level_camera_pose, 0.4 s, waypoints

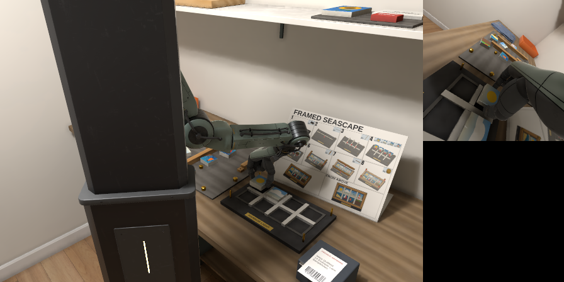R 162 724 1034, -1 100 0, -69 0 73, 33, tips 19 20 149, 19 91 150, 8 54 76, -13 52 68. Base. Camera 782, -1 47 88, 100 3 0
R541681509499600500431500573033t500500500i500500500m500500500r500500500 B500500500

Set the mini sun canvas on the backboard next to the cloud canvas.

R541682509500600500431500573017t501510498i501489499r500499500
